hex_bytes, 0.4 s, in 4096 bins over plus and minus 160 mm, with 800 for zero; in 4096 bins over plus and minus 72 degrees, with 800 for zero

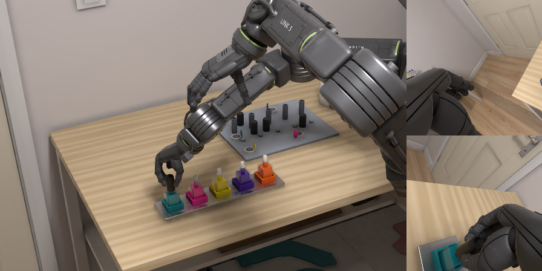R -115 911 1339, 0 100 0, -88 0 48, 13, tips 12 27 104, 20 53 105, 5 52 105, -8 33 49, -18 33 44. L 8 581 1112, 0 100 0, 100 0 2, 81, tips 13 10 103, 18 -89 104, 3 -90 105, -11 -90 102, -24 -88 86. Base. Camera 993, -2 51 86, 100 4 0

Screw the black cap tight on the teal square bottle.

8027F57FE7FA7FBB1DFFF7E175883B80F84381780785081F8008008008008008007F57FE801800800800000800800800800800800800800800800800800800800800800800800
